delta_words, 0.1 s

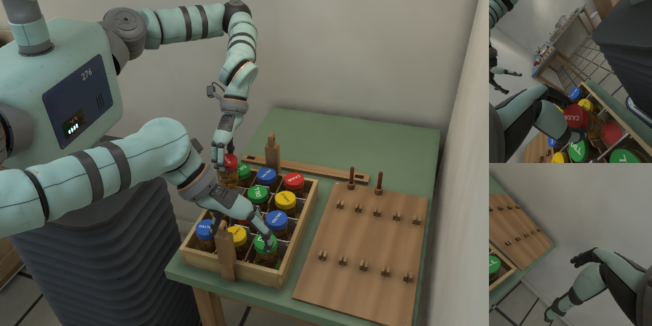R -59 555 505, 0 100 0, 93 1 -37, 81, tips 13 -10 103, 18 89 104, 3 90 105. L -102 633 814, 0 100 0, 36 0 93, 41, tips 13 -12 105, 18 -65 105, 3 -66 105. Base. Camera 1624, -6 62 78, 100 9 0

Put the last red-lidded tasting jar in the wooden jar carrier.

R right 0 tipaway 0 L right 1 down 4 tipaway 0 close 15t502474494i499516497m500508498 B500500500
